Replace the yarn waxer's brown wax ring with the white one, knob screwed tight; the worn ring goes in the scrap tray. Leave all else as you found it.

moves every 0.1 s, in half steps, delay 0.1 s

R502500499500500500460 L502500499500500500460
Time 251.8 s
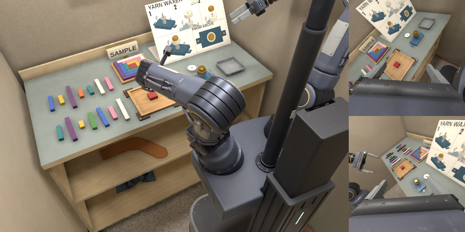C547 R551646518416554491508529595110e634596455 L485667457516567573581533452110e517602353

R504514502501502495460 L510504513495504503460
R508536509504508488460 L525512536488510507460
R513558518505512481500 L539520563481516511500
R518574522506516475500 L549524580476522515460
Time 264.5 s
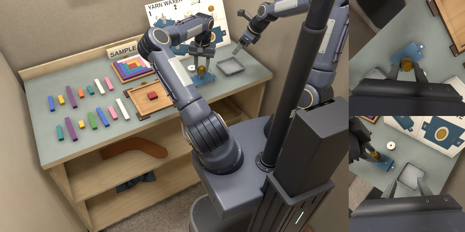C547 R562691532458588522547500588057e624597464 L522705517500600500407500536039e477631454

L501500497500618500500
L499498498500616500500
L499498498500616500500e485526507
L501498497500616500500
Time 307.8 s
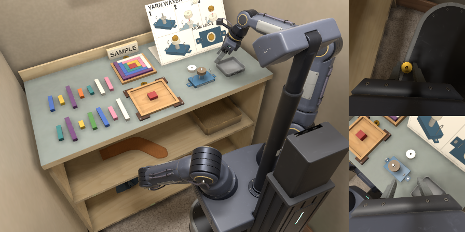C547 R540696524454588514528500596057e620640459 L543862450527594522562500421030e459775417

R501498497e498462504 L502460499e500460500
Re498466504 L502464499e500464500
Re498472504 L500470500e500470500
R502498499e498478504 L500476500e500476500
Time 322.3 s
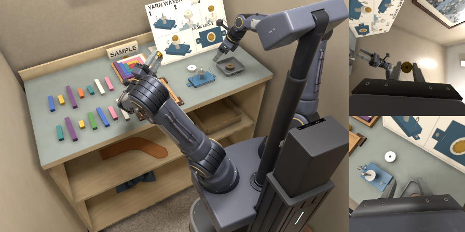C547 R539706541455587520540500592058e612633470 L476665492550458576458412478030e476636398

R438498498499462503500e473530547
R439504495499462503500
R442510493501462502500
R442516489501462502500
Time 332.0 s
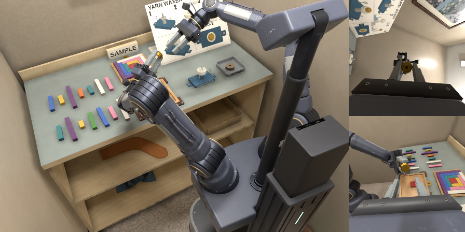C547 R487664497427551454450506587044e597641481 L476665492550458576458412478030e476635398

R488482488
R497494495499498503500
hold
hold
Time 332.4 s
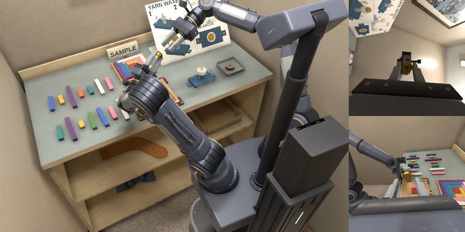C547 R484660495427547450445505584044e593644483 L476665492550458576458412478030e476635398

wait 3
R489506490
R475514482503500501500
R471518480
R479514485
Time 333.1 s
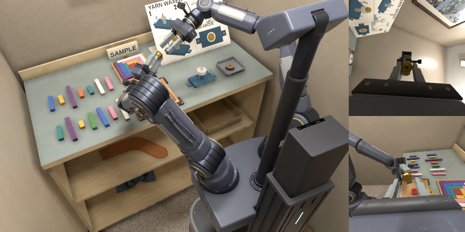C547 R481662493427547450445505584044e591644483 L476665492550458576458412478030e476635398

R484510486
R484510486
R490506492
R498502497
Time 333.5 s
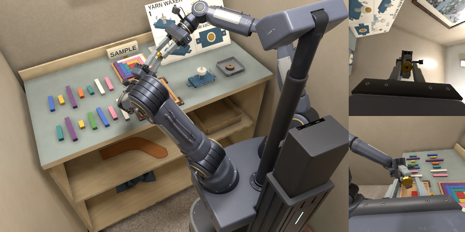C547 R476665490427547450445504584044e588645483 L476665492550458576458412478030e476635398

hold
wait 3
R501500497500500500476
hold
hold
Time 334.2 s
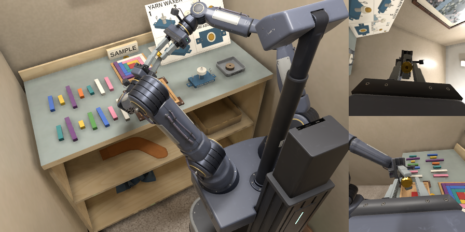C547 R476665490427547450445504584044e588645483 L476665492550458576458412478030e476635398

hold
R503498498
hold
hold
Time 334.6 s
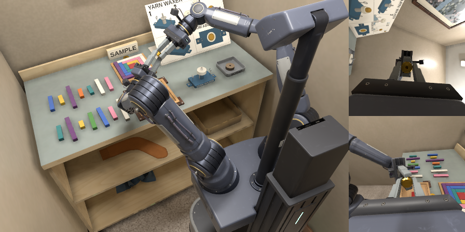C547 R476666489427547450445504584030e588645483 L476665492550458576458412478030e476635398

hold
L503498498502500499520
hold
hold
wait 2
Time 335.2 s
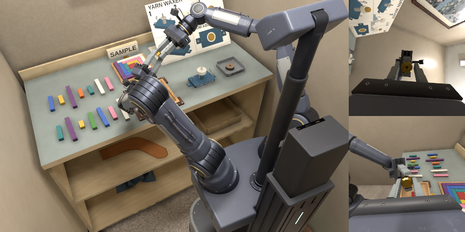C547 R476666489427547450445504584030e588645483 L476665491549457576458412478046e476636398

hold
R512494504 L498504492
R528486516 L487512480499500503500
R540486523504494500500 L484516474497500511500
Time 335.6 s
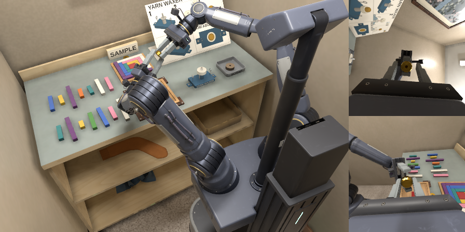C547 R477665490427547450445504584030e588645483 L476665491549457576458412477050e476636398

R541496522515482498500 L493512481494502525500
R537508515523474495500 L498510489491504536500
R537516515526470496500 L500510493491504538500
R536520513525470494500 L501510495491504538500
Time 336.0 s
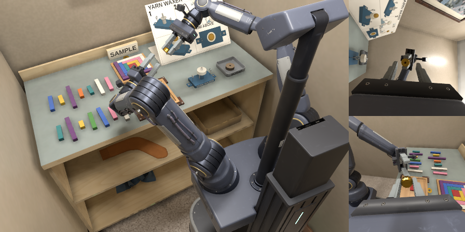C547 R484665494435554447435496576030e589646484 L473668487558470576475405482050e477635396

R538520516525468494500 L501510495489504540500
R537518515526470496500 L500508493491502538500
R537518515526470496500 L498510492491502538500
R540518515526468496500 L498510492490504541500
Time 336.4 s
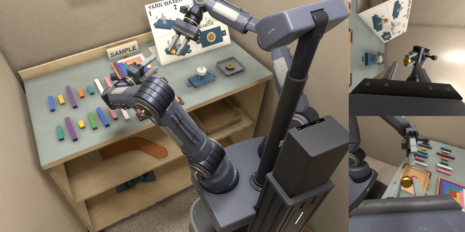C547 R492670498449566445420486558030e584649486 L473671486564492576501401489050e481633394

R538520516525468494500 L498510492489504540500
R538520519525470494500 L498510492491504538500
R537518518526470496500 L496510493491502538500
R537518518526470496500 L496510493492502540500
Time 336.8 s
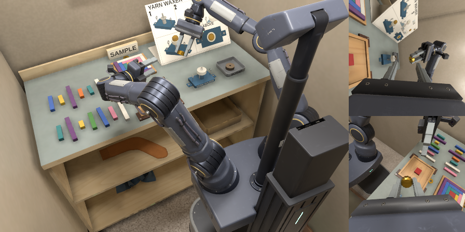C547 R499674502463578449409481536030e580651486 L472673485565516574529404495050e484632391

R538518516525470494500 L496510493491504538500
R538518519525470494500 L495510491489504540500
R537518522526470496500 L493510493489502540500
R538518519526470496500 L495508491491502538500
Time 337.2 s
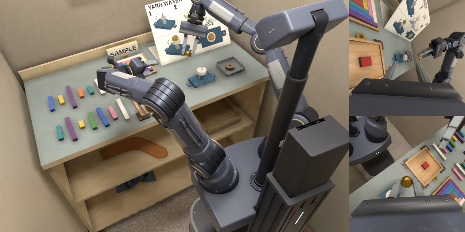C547 R506678506477587457403480512030e579651485 L470676483559539571555416501050e488630388

R538516519527470495500 L492508491491504538500
R536518520527470495500 L492508491492504540500
R537516522526470496500 L490510492489504540500
R537518522525470494500 L492508491489502540500
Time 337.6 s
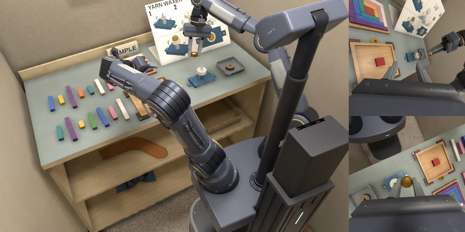C547 R513682511488595470402483486030e581648483 L468678482546558567576435504050e491629385

R535518523525470494500 L490506492491502538500
R531520521526470496500 L490506492491504538500
R528522518526470496500 L490508492491504538500
R520524514526470496500 L490506492491502538500
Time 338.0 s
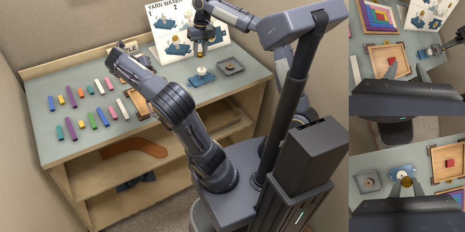C547 R520687515496599486407491463030e585644481 L465680481530574561591459506050e494629382

R512524509523472495500 L490504492491502536500
R509516506518480496500 L493502493493502527500
R505506501509490499500
hold
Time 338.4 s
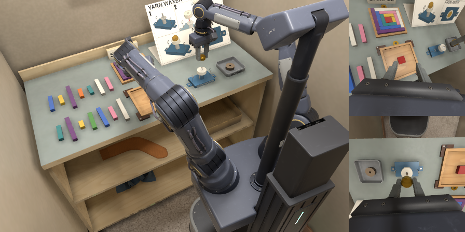C547 R522691517500600500415500447030e589641478 L463681479513581557598480506050e496629379

R502500499 L502498499
R502500499500500500500
R502498499500476500500
R502498499500434500500
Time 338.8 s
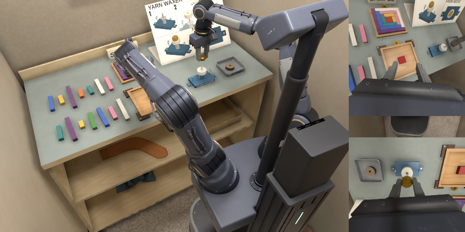C547 R522691517500600500416500446030e589640478 L463681479513582556598480506050e496629379

R502500499500402500500e508512521
R502500499502388499500
R503500498502388499500
R503500498500390500500
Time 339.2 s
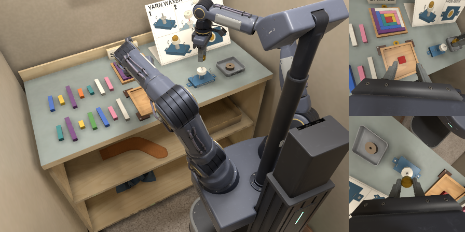C547 R522691517500600501470501405030e591642481 L463681479513582556598480506050e496629379

R502500499500388500500
R503498501500386500500
R502498499502386499500
R502500499500386500500
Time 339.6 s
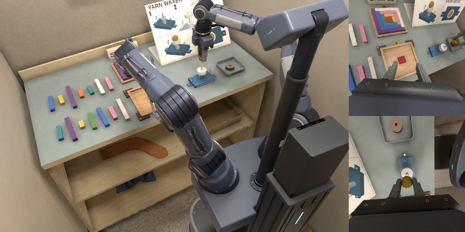C547 R522692517500600500547500412030e592644484 L463681479513581556598480506050e496629379

R502500499500388500500
R503500501500388500500
R503500498502386499500e505516520
R503500498502386499500
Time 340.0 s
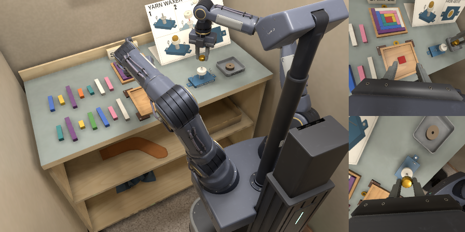C547 R522692518500600500596500473030e593646487 L463681479513581556598480506050e496629379

R502500499500388500500
R502500499500388500500
R502500499500414500500
R502498499500456500500
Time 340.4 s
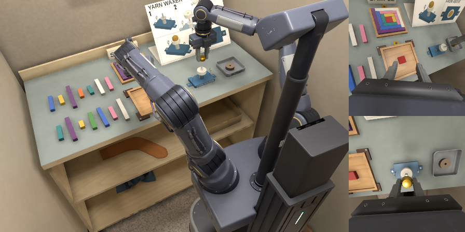C547 R522692518500600501587500550030e594649490 L463681479513581556598480506050e496629379

hold
hold
R502498496500500500500
hold
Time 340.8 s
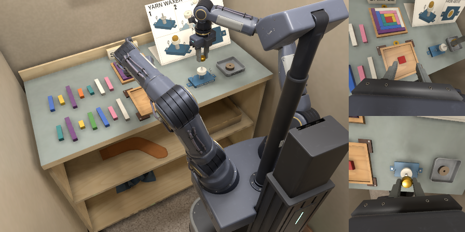C547 R522692518500600501581500559030e594650491 L463681479513581556598480506050e496629379

R502498499
hold
hold
R502518496
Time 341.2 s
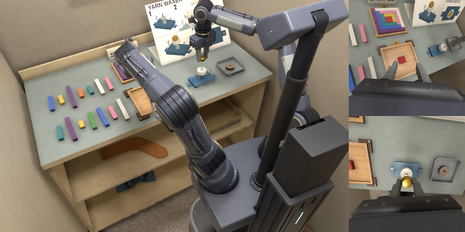C547 R522692518500600500581500559030e594650491 L463681479513581556598480506050e496629379

R501540495
R501548495
R501538497
R502522499
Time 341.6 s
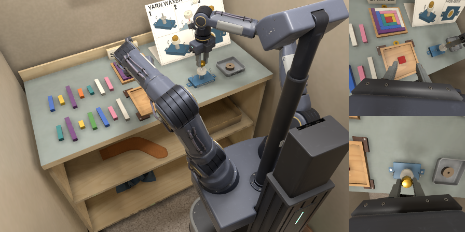C547 R522700517500600501581500559030e596651492 L463681479513582556598480506050e496629379

hold
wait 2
R502498499
R501500497
R501504497
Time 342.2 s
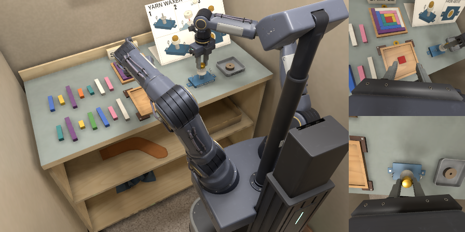C547 R522702517500600500581500559030e596651493 L463681479513581556598480506050e496629379

R502508499
R502510499
R503510498
R503508498
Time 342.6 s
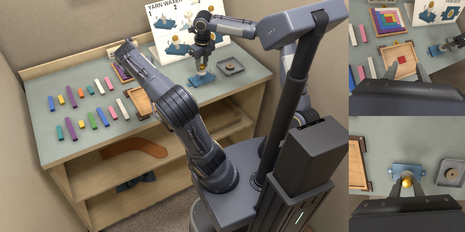C547 R522704517500600500581500559030e596651493 L463681479513582556598480506050e496629379

hold
hold
R502498499500546500500
R502498499500592500500
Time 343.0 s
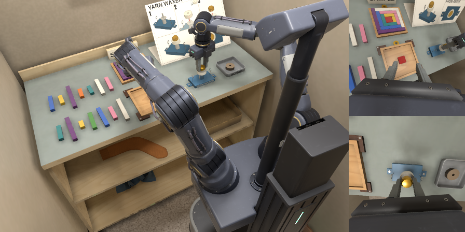C547 R522705517500600500582500557030e597651493 L463681479513582556598480506050e496629379

R502498499500614500500
R502498499500618500500e496488486
R502498499501618502500
R502498499501616502500
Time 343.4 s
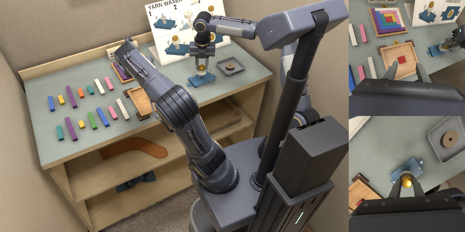C547 R522705517500600500598500480030e596649490 L463681479513581556598480506050e496629379

R502498499501614502500
R502498499501614502500
R503498498501618502500
R503498498501620502500
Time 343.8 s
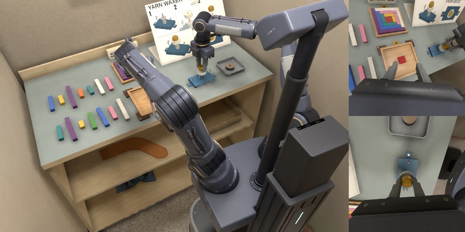C547 R522705517500600500552500414030e594646486 L463681479513582556598480506050e496629379

R503498498501616502500
R503498498501616502500
R503498498501616502500
R503498498500616500500e492492486
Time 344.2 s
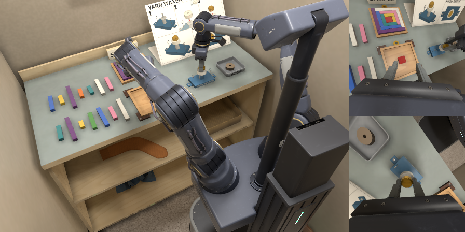C547 R522705517500600500471500404030e592643482 L463681479513582556598480506050e496629379

R503498498500616500500
R502498496500616500500
R502498496500614500500
R502498496500616500500
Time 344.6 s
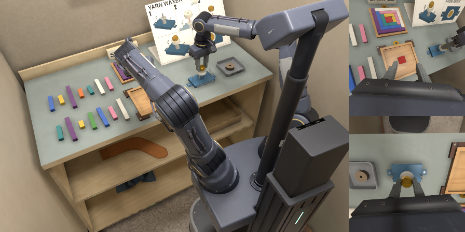C547 R522705517500600501409500458030e590641479 L463681479513582556598480506050e496629379

R502498496500614500500
R502498496501618502500
R502498496501616502500
R502498496501614502500
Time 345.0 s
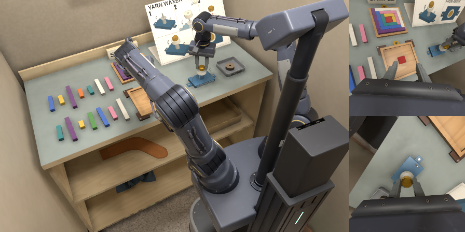C547 R522705517500600501407500538030e588639474 L463681479513582556598480506050e496629379

R502498496499618503500
R502498496499618503500
R501498497501614502500
R501500497501608502510
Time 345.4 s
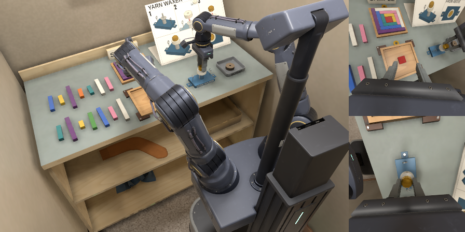C547 R522705517500600500466500594030e585638470 L463681479513582556598480506050e496629379

R501500497501572502509
R501500497500528500500
hold
hold
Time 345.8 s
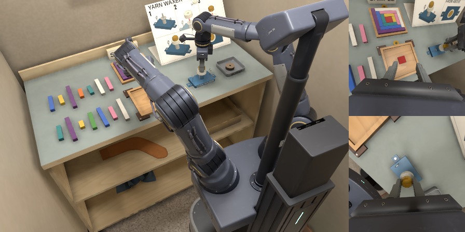C547 R522705517500600500508500600036e582637467 L463681479513582556598480506050e496629379

hold
hold
hold
R504498500500454500500
R504498500500408500500e518506522
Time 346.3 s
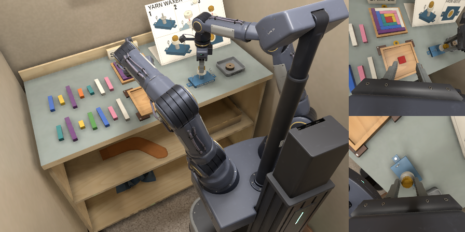C547 R522705517500600500505500600039e582637467 L463681479513581556598480506050e496629379

R503498501500384500500
R502498499500384500500
R502498499500382500500
R503498498500384500500
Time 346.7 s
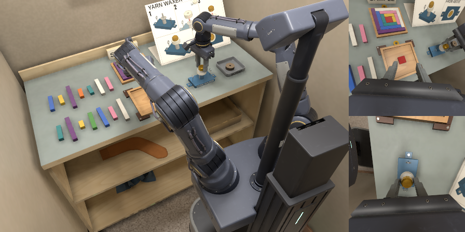C547 R522705517500600500431500573039e586638472 L463681479513581556598480506050e496629379

R502498499500384500500
R502498499500384500500
R502500499500384500500
R502500499500382500500
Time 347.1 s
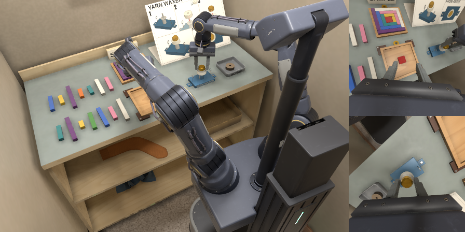C547 R522705517500600500400500497039e588640475 L463681479513581556598480506050e496629379

R502498499502386499500
R503498501502386499500
R503498498500386500500
R503500498500384500500
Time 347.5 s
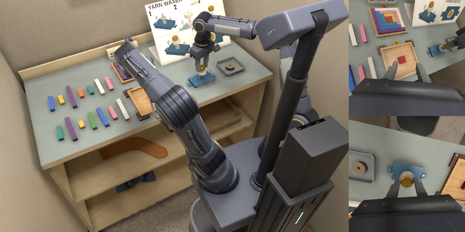C547 R522705517500600501435500424039e591641479 L463681479513581556598480506050e496629379

R502500499500384500500e511514526
R502500499502384499500
R502498499502382499500
R503498498502382499500
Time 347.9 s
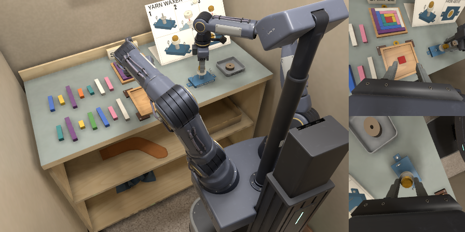C547 R522705517500600501512501401039e593644484 L463681479513581556598480506050e496629379

R502498499499384498500
R502498499499384498500
R502498499500384500500
R503498501501384502500
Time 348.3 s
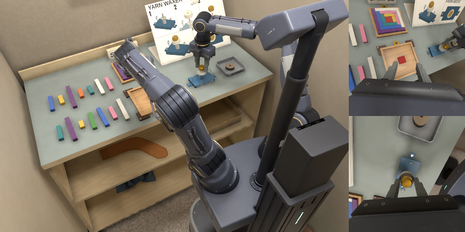C547 R522705517500600500582500443039e595646487 L463681479513581556598480506050e496629379

R502498499500386500500
R502500499502386499500e505522523
R502500499502384499500
R502500499500390500500
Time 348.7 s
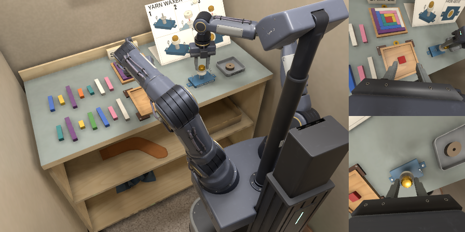C547 R522705517500600501598500521039e596650491 L463681479513581556598480506050e496629379

R502498499500428500500
R502498499
R503498498500496500500
R503498498500500500481
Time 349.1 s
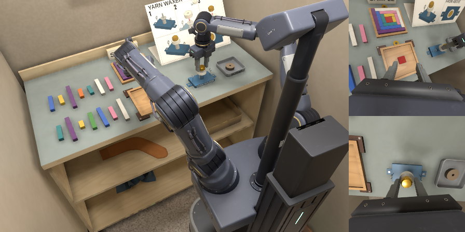C547 R522705517500600501581500559039e597652494 L463681479513581556598480506050e496629379

R502498499
hold
hold
hold
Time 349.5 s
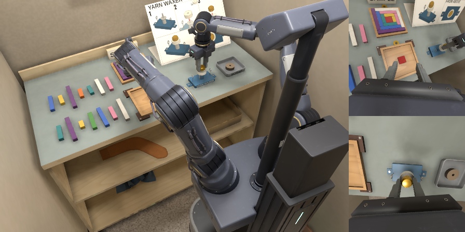C547 R522705517500600501581500559030e597652494 L463681479513581556598480506050e496629379

hold
R502500499500508500500
R502500499500546500500
R502500499500590500500
R502500499500612500500
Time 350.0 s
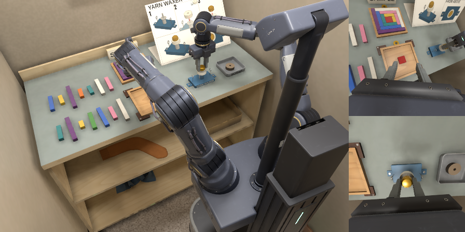C547 R522705517500600501591500541030e597651493 L463681479513581556598480506050e496629379

R503500501501618502500
R504500500501614502500
R504500500501616502500
R504500500500616500500
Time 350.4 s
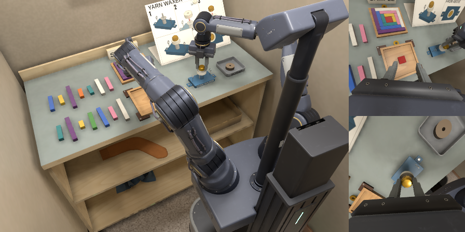C547 R522705517500600501592501460030e595648489 L463681479513582556598480506050e496629379

R503500498500616500500e494490487
R503500498500618500500
R503500498500616500500
R503500498500616500500
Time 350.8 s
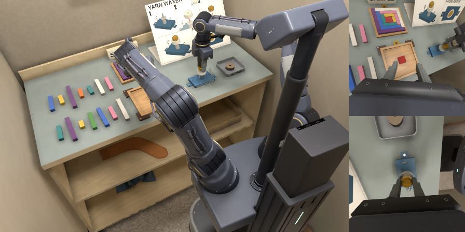C547 R522705517500600501532501405030e594645486 L463681479513582556598480506050e496629379

R503500498501616502500
R503500498501618502500
R503500498498618501500
R503500498498616501500
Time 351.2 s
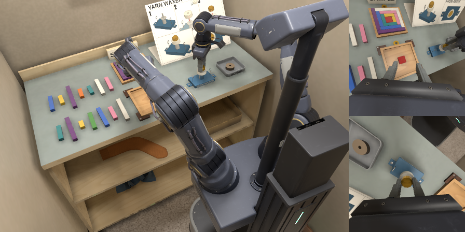C547 R522705517500600501451501413030e592642481 L463681479513582556598480506050e496629379

R503500498500616500500
R503500498500614500500
R503500498498614501500
R503500498498616501500
